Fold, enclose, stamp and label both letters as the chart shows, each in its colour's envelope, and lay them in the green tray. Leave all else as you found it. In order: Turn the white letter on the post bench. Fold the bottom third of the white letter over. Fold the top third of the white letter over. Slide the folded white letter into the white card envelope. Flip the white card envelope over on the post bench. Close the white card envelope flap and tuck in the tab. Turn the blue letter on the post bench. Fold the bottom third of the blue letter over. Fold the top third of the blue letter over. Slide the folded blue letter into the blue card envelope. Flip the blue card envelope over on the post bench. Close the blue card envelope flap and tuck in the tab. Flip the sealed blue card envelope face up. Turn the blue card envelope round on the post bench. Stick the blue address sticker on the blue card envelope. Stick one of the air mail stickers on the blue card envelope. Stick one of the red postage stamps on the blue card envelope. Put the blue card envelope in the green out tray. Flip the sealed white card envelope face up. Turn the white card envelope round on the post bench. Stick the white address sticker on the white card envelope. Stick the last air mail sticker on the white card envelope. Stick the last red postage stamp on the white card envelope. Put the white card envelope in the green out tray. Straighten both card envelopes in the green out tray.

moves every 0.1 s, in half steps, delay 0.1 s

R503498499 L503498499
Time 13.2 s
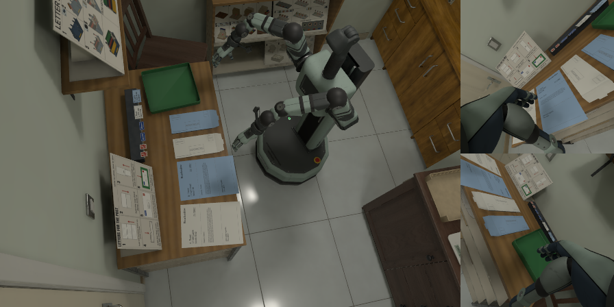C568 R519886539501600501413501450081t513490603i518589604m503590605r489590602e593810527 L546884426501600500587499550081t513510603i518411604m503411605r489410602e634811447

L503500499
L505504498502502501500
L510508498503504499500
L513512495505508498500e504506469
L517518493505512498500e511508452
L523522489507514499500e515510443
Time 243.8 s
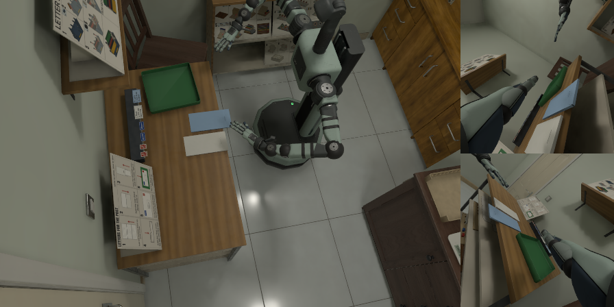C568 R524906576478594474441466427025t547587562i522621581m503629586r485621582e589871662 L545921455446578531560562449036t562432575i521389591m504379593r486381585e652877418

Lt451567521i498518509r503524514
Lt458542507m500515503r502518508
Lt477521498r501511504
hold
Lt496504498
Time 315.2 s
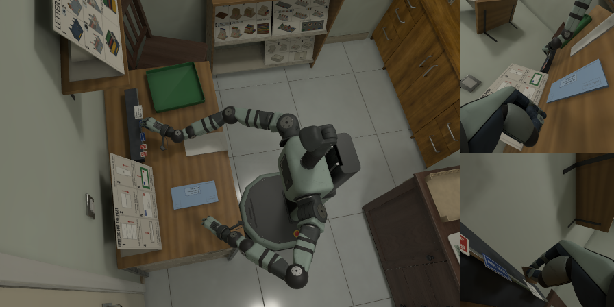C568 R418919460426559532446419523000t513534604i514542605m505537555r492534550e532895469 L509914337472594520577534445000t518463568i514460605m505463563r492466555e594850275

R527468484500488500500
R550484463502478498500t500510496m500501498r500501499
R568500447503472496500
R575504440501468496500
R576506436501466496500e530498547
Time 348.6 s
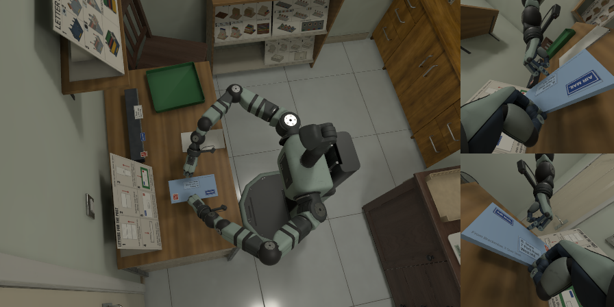C568 R485917393492596473474472408000t518537567i514540605m505536562r492533555e534872486 L492916363481596522563529428000t518463568i515462604m505463563r492466555e568847297

B500465500
B500459500
Li497483503 B500453501
B500448501
Li497482503 B501445500
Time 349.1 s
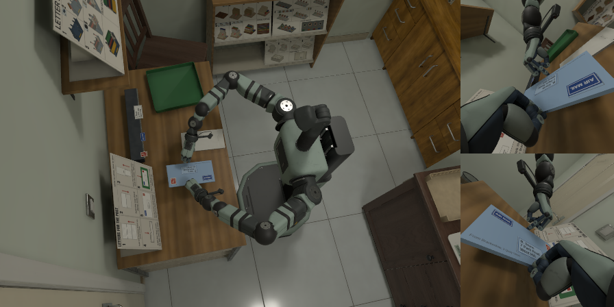C568 R480917416492596473474472408000t518537567i514540604m505536562r492533555e529872511 L487916386481596522563529428000t518463568i515461604m505463563r492466555e563847323

Ri497518503 B501440500
B500437500
B500434500
B500433500
B500432500
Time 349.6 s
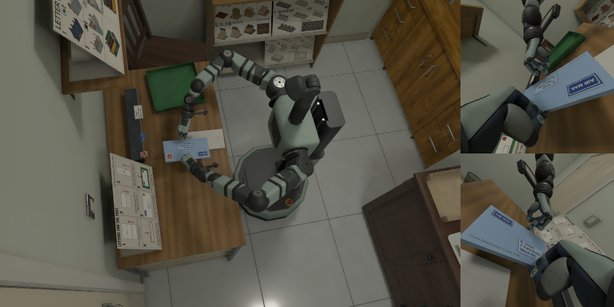C568 R472917450492596473474472408000t518537567i515540604m505536562r492533555e521872545 L480916419481596522563529428000t518463568i515460604m505463563r492466555e555847357

Li497482503 B500431500
B501430501
Ri497519503 B501431501
B500432500
B500435500
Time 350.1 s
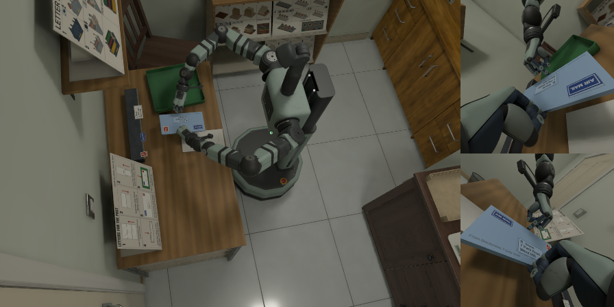C568 R465917483492596473474472408000t518537567i515540604m505536562r492533555e515872575 L473916452481596521563529428000t518463568i514460604m505463563r492466555e549847386

B500437500
Li497481503 B500441500
B500445500
B500449501
B500454501
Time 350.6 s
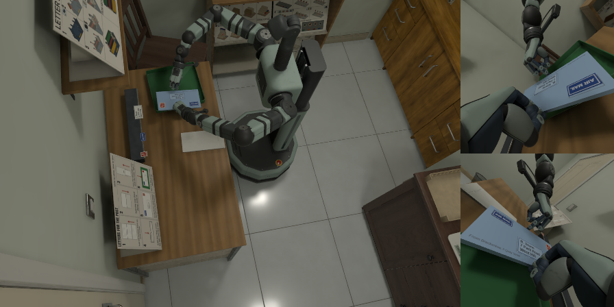C568 R458918516492596473474471408000t518537567i514540604m505536562r492533555e508872608 L466916486481596521563528428000t518463568i514460604m505463563r492466555e542847419

B501459500
B501466500
Ri497520504 B500472500
B500478500
B500484500
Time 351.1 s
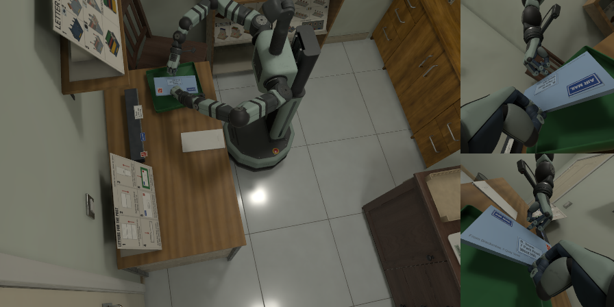C568 R453918536492596472474471408000t518537567i515540604m505536562r492533555e503872628 L461916506481596521563528428000t518463568i514460605m505463563r492466555e538847439

Ri497519504 B500491500
hold
Ri497519504
Li497480503
hold
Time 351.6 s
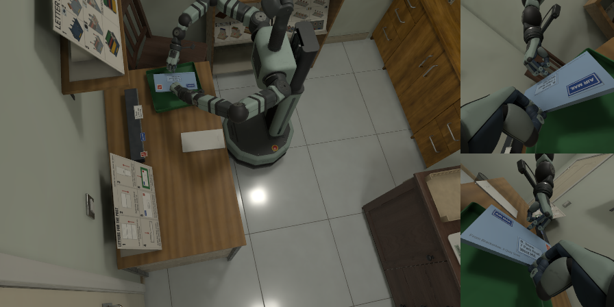C568 R453918541492596473474472408000t518537567i514540604m505536562r492533555e502872632 L460916510481596521563529428000t518463568i514460604m505463563r492466555e537847444

hold
Ri497518503
hold
hold
hold
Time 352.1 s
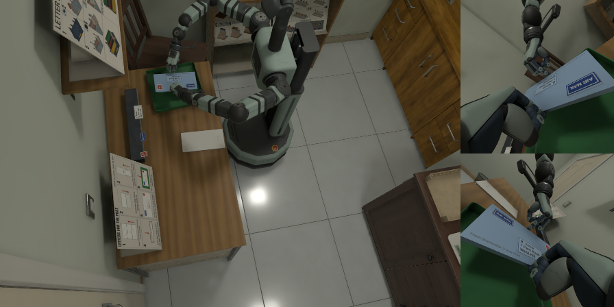C568 R453918541492596473474472408000t518537567i515539603m505536562r492533555e502872632 L460916510481596521563529428000t518463568i514459605m505463563r492466555e537847444

hold
R504502503498490500500i497521505 L508500527502494500500
R502510516498482500500i497516504 L514508543502488500500
R501524518498482500500i498514504 L515520547502486502500
R502536510498486500500 L512532540500488502500
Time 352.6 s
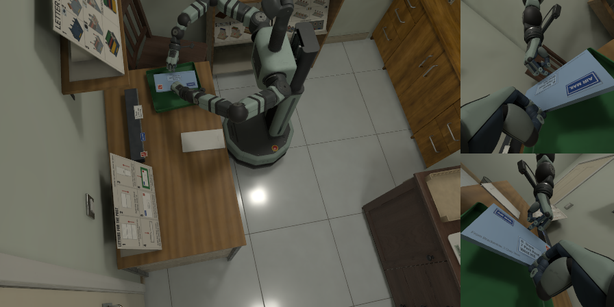C568 R452920544494596472481471406000t518537567i515539602m505536562r492533555e503873633 L462918514480596520568529432000t518463568i514459605m505463563r492466555e535848446

R504544501498490500500i497517505 L508542526500494500500i498482503
R505544493i497516505 L504546515
R506542489500498502500i497515505 L502546510
R506538487i498514505 L502540510i498483503
R508530489i498513505 L504530511i498484503
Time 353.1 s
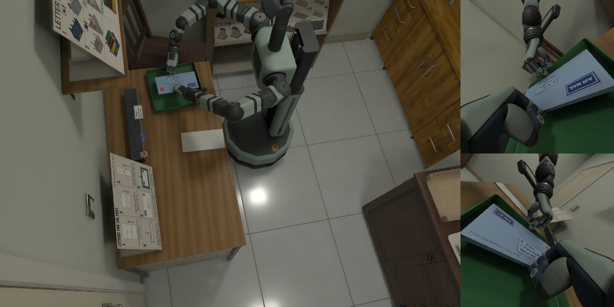C568 R452932546495596472485471405000t518537567i515537602m505536562r492533555e502878632 L463930517479596519571528435000t518463568i514458605m505463563r492466555e531854448

R510520489i498512504 L502522510
R508514489i499508503 L502516510
R508512489i499507503 L502512510
R507506491i498510504 L500504510i498485503
Ri498510505
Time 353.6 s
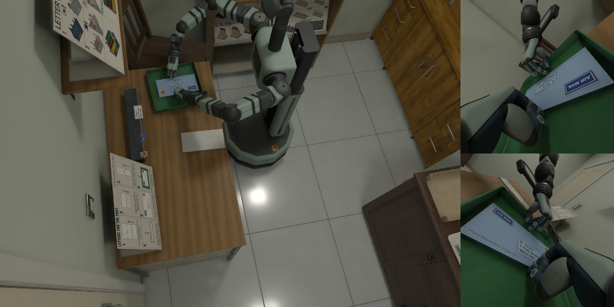C568 R452937546495596472485471405000t518537567i516533600m505536562r492533555e502879632 L463936517479596519571528435000t518463568i514456606m505463563r492466555e530857448

Ri498509504 L503496509
hold
Ri498509504 Li498488502
hold
Li499491502
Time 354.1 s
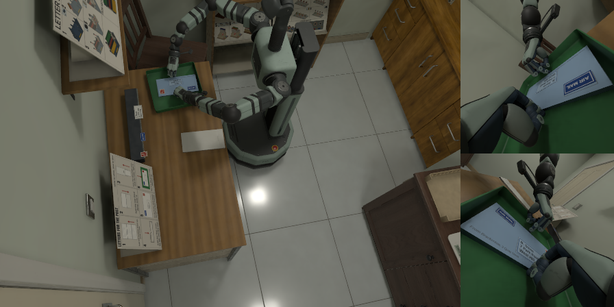C568 R452938545495596471485471405000t518537567i516530599m505536562r492533555e502880632 L462936517479596519571528435000t518463568i513454606m505463563r492466555e530857448

R501498496 L499496506
R494498499498502500500i498511505 L494498499502504500500i499492501
R491494503 L492498497502506500500i499493501
R491488505500502500500 L493498495500506500500i499495501
R495470503500502500500e496498497 L496498497i500497501
R500450502i499506502e500488502 Li500499500e498510498
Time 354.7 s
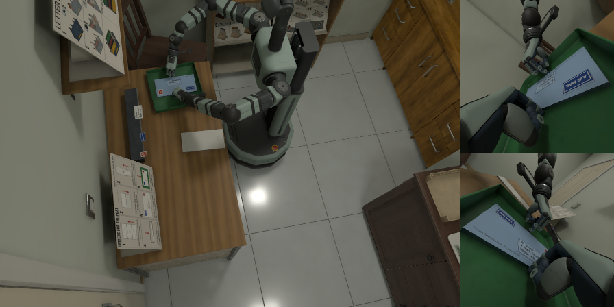C568 R450937546495596471484471406000t518537567i515536602m505536562r492533555e502879631 L461936516479596520569529433000t518463568i513451606m505463563r492466555e529858448

R510438512498506500500i499505502 L502498500i500501500
R522436526498514502500i500501500
R533440547498524502500i500499500 Li501505499
R543446563498532502500i500500501 Li501506499
R550450570496536499500
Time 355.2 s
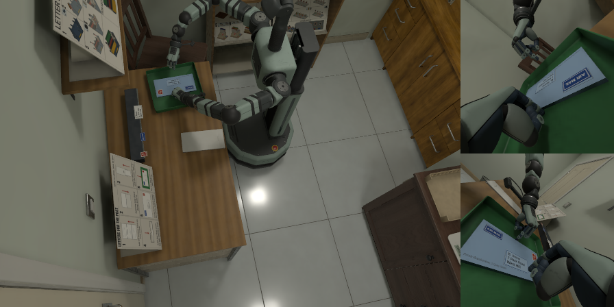C568 R453922552491595471474469408000t518537567i515541604m505536562r492533555e508875641 L460936516480596520568529433000t518463568i513452607m505463563r492466555e529859448

R552452571496536499500i500499500 Li500504499
R548456568496534501500 Li501504499
R545458561498532502500
R537466550498526500500
R525476534498518500500
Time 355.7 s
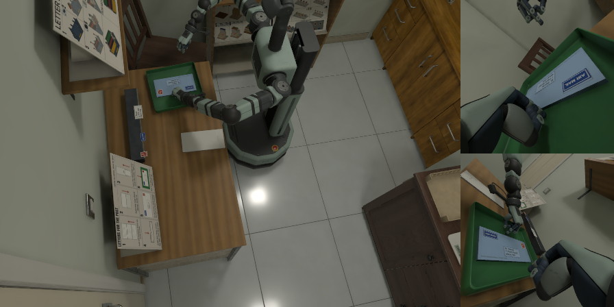C568 R466909573479594473444466424000t518537567i514540605m505536562r492533555e533872661 L460936516479596520568529433000t518463568i515459605m505463563r492466555e529859448

R514486516500510500500
hold
R502498498500500500500
hold
hold
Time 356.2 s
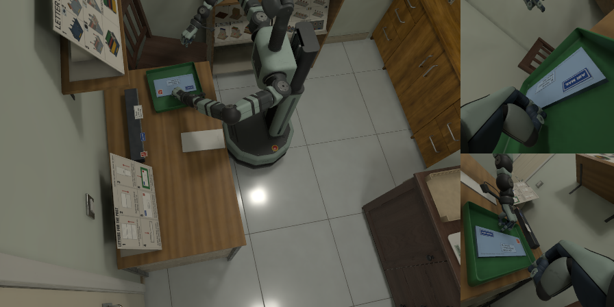C568 R468907576478594474439465428000t518537567i514540605m505536562r492533555e535871662 L460936516480596520569529433000t518463568i515459605m505463563r492466555e529859448

L497496504502504502500
L490496511502508502500
L487498520
L490500529
L491498531500498500500
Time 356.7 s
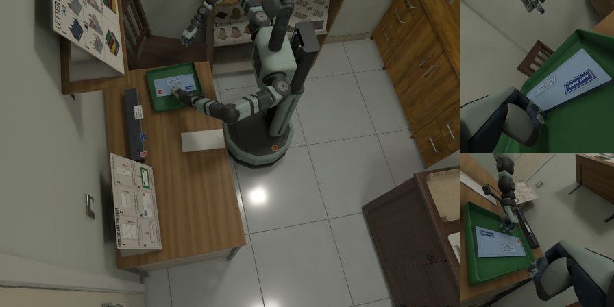C568 R469907576478594474440465428000t518537567i514540605m505536562r492533555e535871662 L458936518479595521566530431000t518463568i515459605m505463563r492466555e528860450

L493496531
L493498533500496500500
L493498531
L497494520500498500500
L501486506500498500500
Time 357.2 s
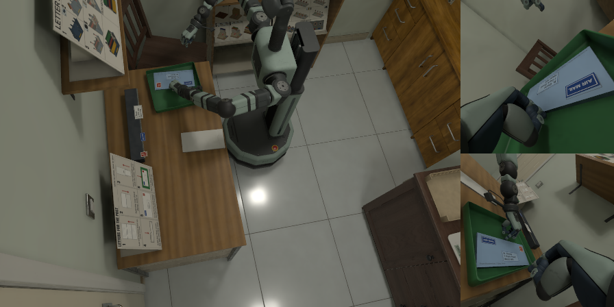C568 R469907576478594473440465428000t518537567i514540605m505536562r492533555e535871662 L456936527479596521567529432000t518463568i515459605m505463563r492466555e524860457

L505464497
L505440493
L513430480502498502500
L526434459502494502500
L539450439502490500500
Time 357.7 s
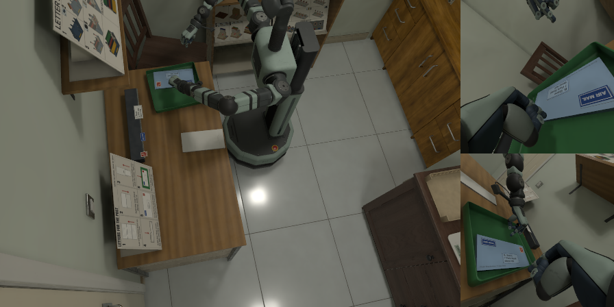C568 R468907576478594473440465428000t518537567i514540605m505536562r492533555e535871662 L457925527479595521568530433000t518463568i515459605m505463563r492466555e527852455

R502498498 L547466426502488500500e558480438
L550476421500488502500e562490437
L551478419500488502500e568494437
L550478421502488500500
L552478421502488500500
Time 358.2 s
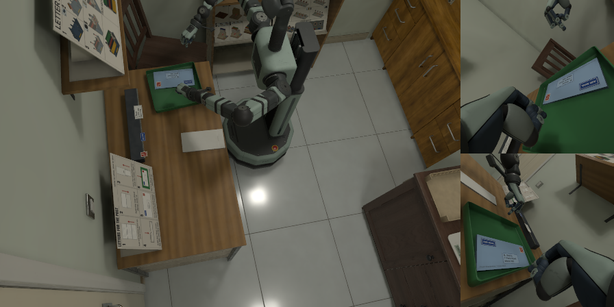C568 R468906576478594473440465428000t518537567i514540605m505536562r492533555e535872662 L468915507475595519575532441000t518463568i515459605m505463563r492466555e543846438

L552478421502488500500
L550478423500490500500
L550478421500488502500
L550478421502488502500
L550478425502488500500
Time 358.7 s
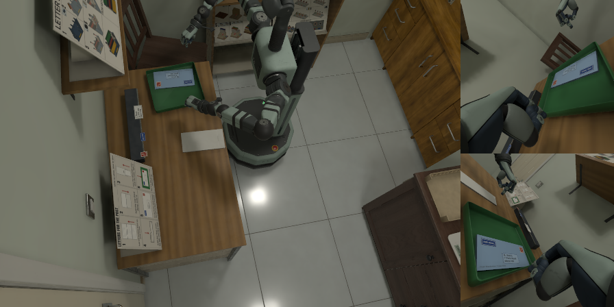C568 R468907576478594473440465428000t518537567i514540605m505536562r492533555e535872662 L482909483471594517581534452000t518463568i515459605m505463563r492466555e573850422

L547480430500490500500
L536486447500492500500
L526490463500494500500
L513494480
hold
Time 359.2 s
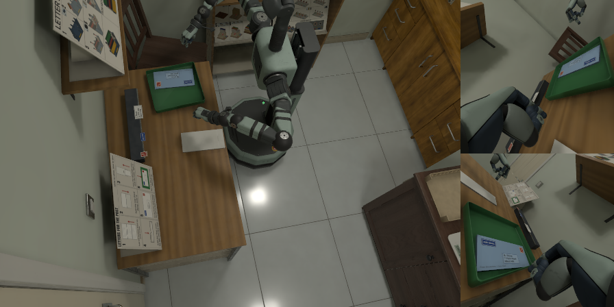C568 R469906576478594474440465428000t518537567i514540605m505536562r492533555e535872662 L492905469468594516584535458000t518463568i515459605m505463563r492466555e589860417

hold
hold
B497503500
L504498501 B490509500
B481516500
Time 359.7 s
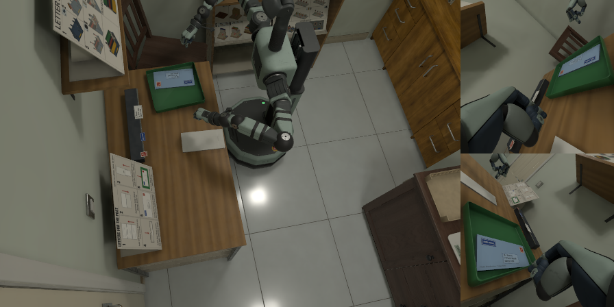C568 R469907576478594473440466428000t518537567i514540605m505536562r492533555e537872661 L492905468469594515584534458000t518463568i515459605m505463563r492466555e591860416

B471523500
B464530500
B458535500
B454538501
B451540501
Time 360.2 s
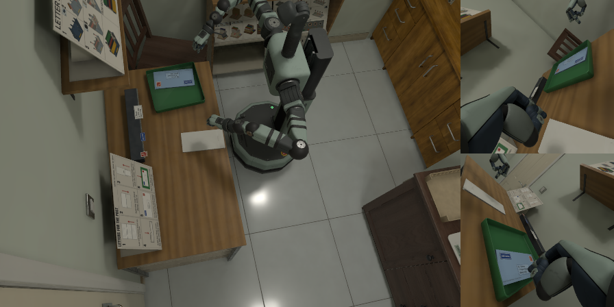C568 R491906564478594473440465428000t518537567i514540605m505536562r492533555e560872649 L514905457469594515584535458000t518463568i515459605m505463563r492466555e614861404

B450542500
B452540500
B454538500
B459534500
B465529500
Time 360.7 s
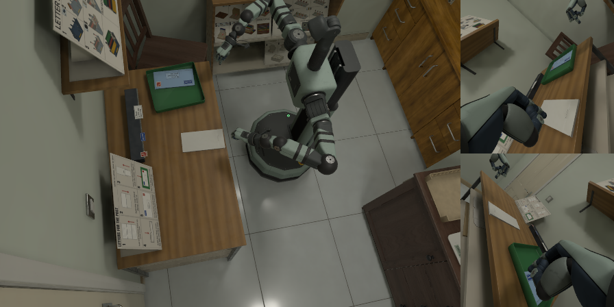C568 R521906548478594474440465428000t518537567i514540605m505536562r492533555e590872633 L544905441469594515584535458000t518463568i515459605m505463563r492466555e643860389

B473523501
B481516501
B491508500
hold
hold
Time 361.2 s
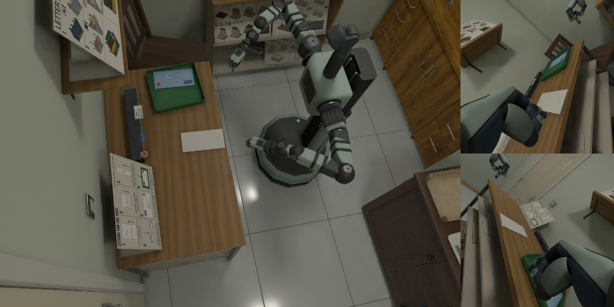C568 R534906541478594474440465428000t518537567i514540605m505536562r492533555e599872628 L557905433468594516584535458000t518463568i515459605m505463563r492466555e654860384

hold
hold
hold
hold
hold
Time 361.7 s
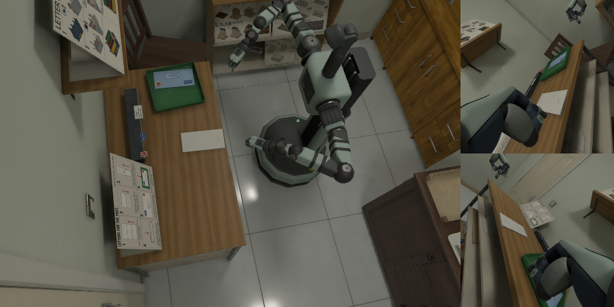C568 R533906542478594473440465428000t518537567i514540605m505536562r492533555e599872628 L556905434469594515584535458000t518463568i515459605m505463563r492466555e654861384

L498500502
L487502504500502500500
L471506508
L450512511500504500500
L433516514500506500500
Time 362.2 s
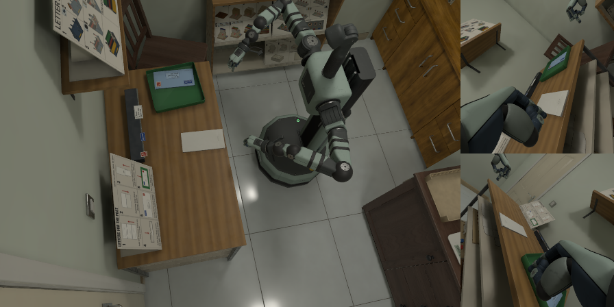C568 R533906542478594474440465428000t518537567i514540605m505536562r492533555e599872628 L552906435469594516584535457000t518463568i515459605m505463563r492466555e646854385

L423520517498506502500
L418520520500506502500
L418520520500506502500
L418518518500506502500
L418520518500506500500
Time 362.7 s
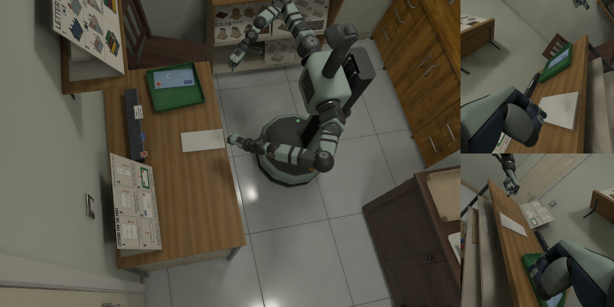C568 R533907542478594474440466428000t518537567i514540605m505536562r492533555e600872628 L530912440471594517581534452000t518463568i515459605m505463563r492466555e621849394

L418520518500506500500
L418520518500506502500
L418520518500506502500
L422530519500506502500
L427540517500506502500
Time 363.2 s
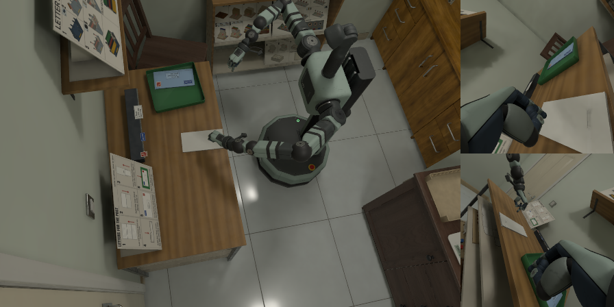C568 R533907542478594474440466428000t518537567i514540605m505536562r492533555e600872628 L509917445472594519578534448000t518463568i515459605m505463563r492466555e604853405

L439548513
L454548509500502500500
L471538506
L481526503
L492510501500500502500
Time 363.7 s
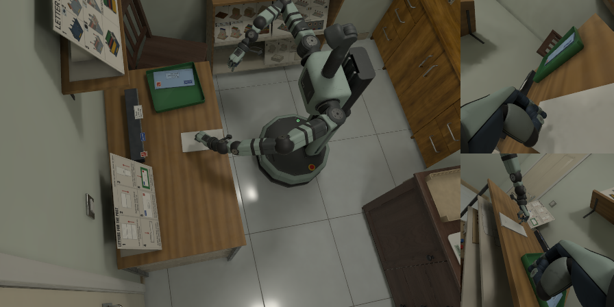C568 R533907542478594473440466428000t518537567i514540605m505536562r492533555e600872628 L493930449473594520576534445000t518463568i515459605m505463563r492466555e589868418

L500502500
hold
hold
hold
L502510498
L504524501
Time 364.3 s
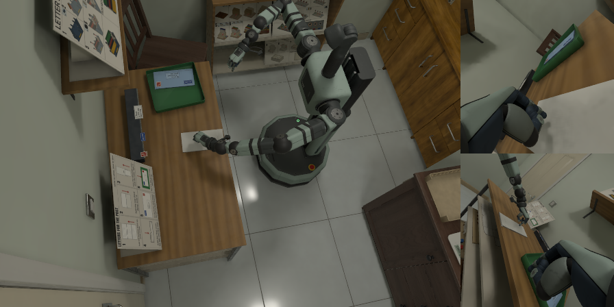C568 R533907542478594473440465428000t518537567i514540605m505536562r492533555e600872628 L492931449472594520576534445000t518463568i515459605m505463563r492466555e589870419

L506530501
L510526502
L527516506
L547512509e523486467
L557512511i500503499
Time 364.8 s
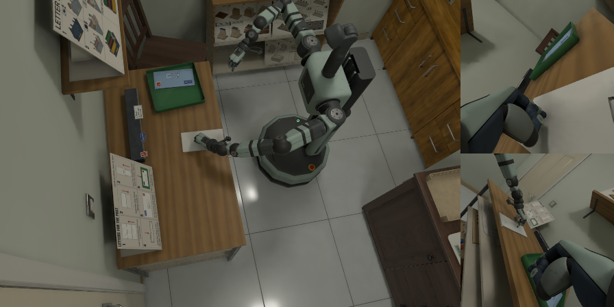C568 R533906542478594473440465428000t518537567i514540605m505536562r492533555e600871628 L494936450471594520576535445000t518463568i514457606m505463563r492466555e590871418

L557510511
L549502510
L540492506
L526474500i501506498
L519460493502500502500i501504499
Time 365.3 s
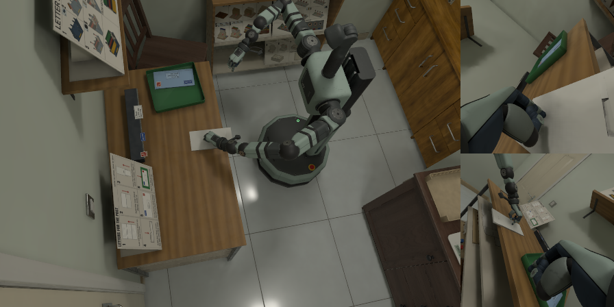C568 R533907542478594473440466428000t518537567i514540605m505536562r492533555e600872628 L507935452472594520576534445000t518463568i514459605m505463563r492466555e597863408

L540462480503502507500i500501500
L564474463504502511500i500499500
L578480453506502515500
L582484452506502515500e584510438
L584486454506502515500
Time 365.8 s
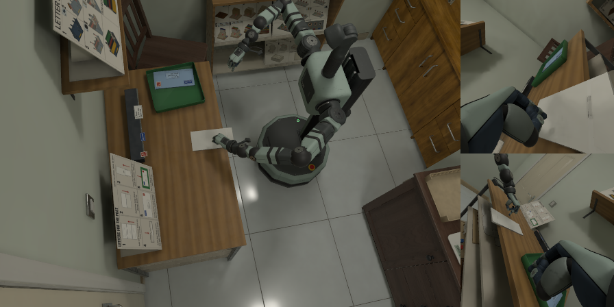C568 R533906542478594473440465428000t518537567i514540605m505536562r492533555e600872628 L520927444464590523572543446000t518463568i515462604m505463563r492466555e615860394

L584486454508502515500
L584486454508502515500
L582486454506502515500
L577488457506502515500
L569490462504502513500
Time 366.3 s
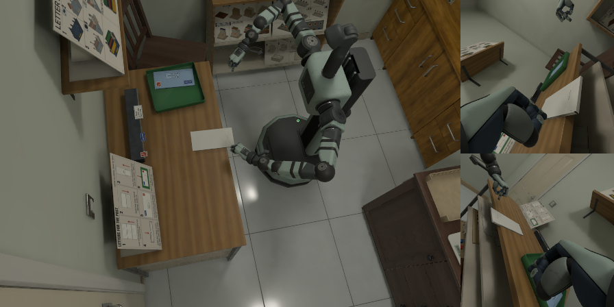C568 R533906542478594473440465428000t518537567i514540605m505536562r492533555e600872628 L542923432451582529564557448000t518463568i515462604m505463563r492466555e642867383

L553492472505500509500
L535494483503500505500
L517496493502500502500
hold
L502500500
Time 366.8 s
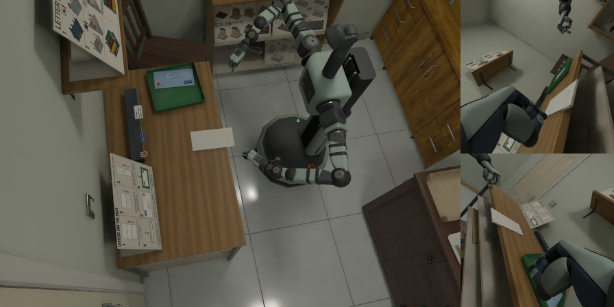C568 R533906542478594473440466428000t518537567i514540605m505536562r492533555e599872628 L552921426446578532560562450000t518463568i515462604m505463563r492466555e654872382

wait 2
L502498500
Lt500500502i499496501
Lt499501514i499484504m500499509r500501504
Lt497515532i498469504m499492526r499498522
Lt495539535i501460502m498468540r498476543
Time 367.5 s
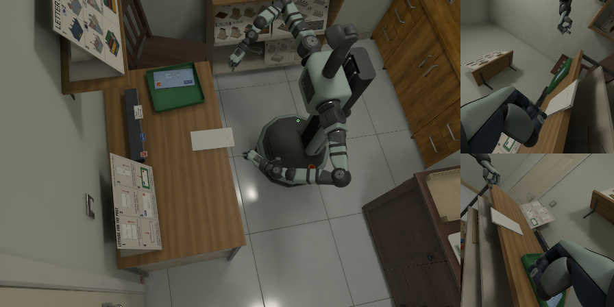C568 R533907542478594473440466428000t518537567i514540605m505536562r492533555e599872628 L552921426446578532560562450000t518463575i514455606m505463567r492467557e654872382

Lt496543523i503465498m499450533r497452543
Lt498535507i504477497m499454517r499451526
Lt499517498i503485497m500476503r500466506
Lt500508498m500490499r500482498
hold
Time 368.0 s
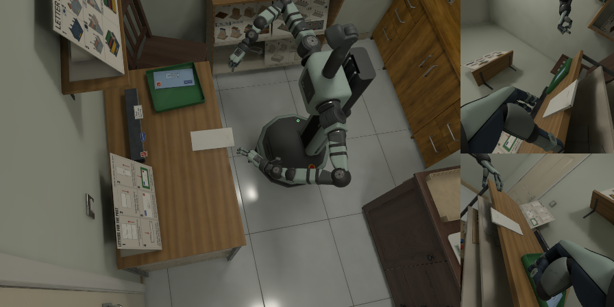C568 R533907542478594473440466428000t518537567i514540605m505536562r492533555e599872628 L552921426446578532560562449080t513508604i517416606m503414606r490420604e654872382

Lr500494499
hold
Lr500499500
hold
Lt500495501i500503501m500501500r500501500
L501508506503502509500t500491501i500508501m500504500r500505500
L502524514507506521500t500488501i500511501m500508500r500508500
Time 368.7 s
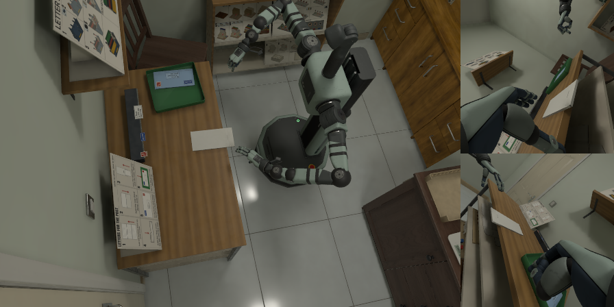C568 R533907542478594473440466428000t518537567i514540605m505536562r492533555e599872628 L552921426446578532560562450081t513510603i518411604m503411605r490410602e654872382

L503536523511508532500t499488500i500512500m500510500r500510500
L504542527514508539500t499489500i500511500m500511500r500511500
L504544529516508541500t500489500i500511500m500511500r500511500
L501546531518508543500t500489500i500511500m500512500r500511500
L501544535518508543500t500493500i500511500m500512500r500511500
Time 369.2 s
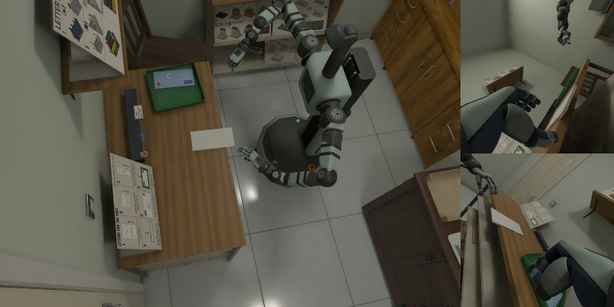C568 R533907542478594474440466428000t518537567i514540605m505536562r492533555e599872628 L551931433427552545533584456051t513491604i518430605m503426605r490426602e633884386

L496540538516508539500t500495500i500505500m500511500r500511500
L482532540514506530500t500497500i500504500m500505500r500505500e462606553
L470522540509504522500t500497500m500504500r500505500e479584547
L462510535t500497500e483548534
L461502530t500495500i500503500m500502500r500502500e483522522
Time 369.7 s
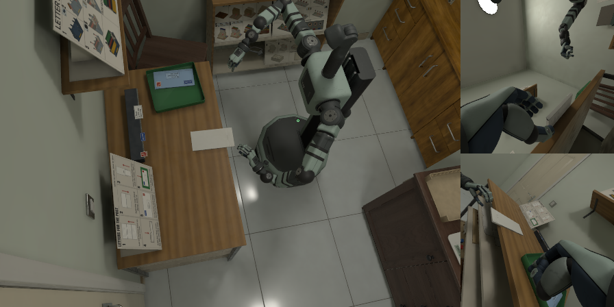C568 R533907542478594474440466428000t518537567i514540605m505536562r492533555e600872628 L547939442420525554507594466034t513485604i518439605m503437605r490437602e623906396

L459498528t500501500i500500501e483516518
L462500527t500498500i500501500m500501500e485516518
L468500523t500501500i500499500e490514515
L477498517t500499500e494512511
L491498507
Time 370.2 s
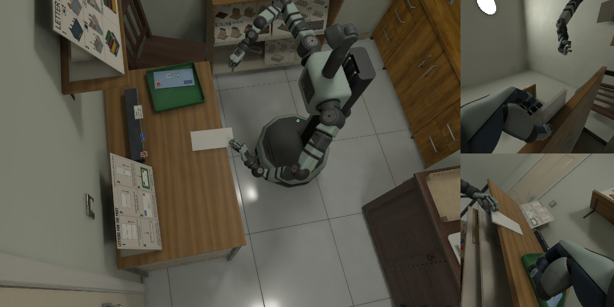C568 R533907542478594473440466428000t518537567i514540605m505536562r492533555e600872628 L536939449419524554506594466030t513482604i518440605m503440605r490439602e619911401

hold
hold
Lt500499500i500501500m500501500r500501500
Lt500496500i500505500m500504500r500504500
Lt500495500m500505500r500505500
Li500505500m500505500r500505500
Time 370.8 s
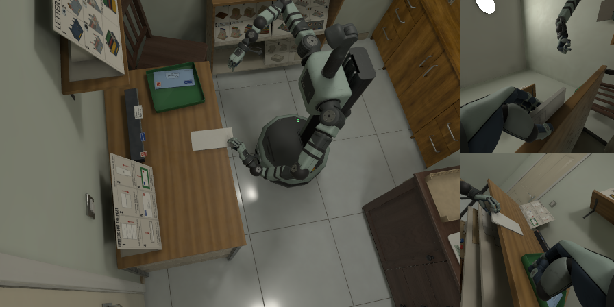C568 R533907542478594473440465428000t518537567i514540605m505536562r492533555e600872628 L534939450419524554506594466024t513479604i518443606m503443605r490442602e619911402

Lt500496500i500506500m500505500r500505500
Lt500496500i500506500m500505500r500505500
Lt500496500i500506500m500505500r500505500
Lt500496500i500507500m500505500r500505500
Lt500496500i500507500m500505500r500505500
